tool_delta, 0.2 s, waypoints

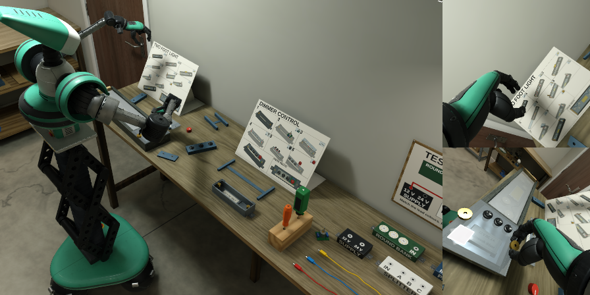R -291 1283 1793, 0 100 0, -65 0 76, 17, tips 15 31 124, 24 62 125, 6 63 126, -9 40 59, -21 40 54. L -407 983 2159, 25 94 25, -88 32 -34, 40, tips 15 -19 124, 23 -74 125, 6 -74 126, -10 -40 66, -22 -39 60. Base. Camera 2232, 1 62 78, 100 -2 0

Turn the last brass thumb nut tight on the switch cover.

R500499500500500581486t501512496i498495498m500492497r499502497l500502497 L501500500500500500499t500500500i500500500m500500500r500500500l501500500 B500499500
